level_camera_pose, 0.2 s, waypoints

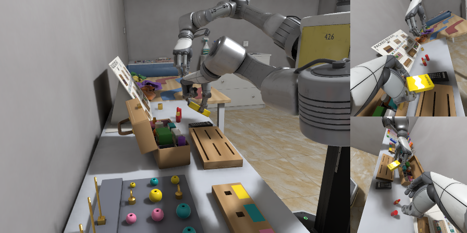R 38 150 1059, 1 100 0, -37 0 -93, 30, tips 15 27 134, 25 74 135, 7 74 135, -11 43 71. L 61 222 805, -5 97 25, 68 21 -71, 26, tips 14 -20 134, 16 -77 135, 7 -49 67, -11 -46 60. Base. Camera 354, -1 31 95, 100 3 0
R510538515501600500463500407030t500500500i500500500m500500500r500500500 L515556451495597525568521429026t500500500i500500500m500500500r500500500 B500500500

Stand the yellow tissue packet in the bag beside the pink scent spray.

L510552453480597515559525423011t499489498i501510498m500501501r500501501
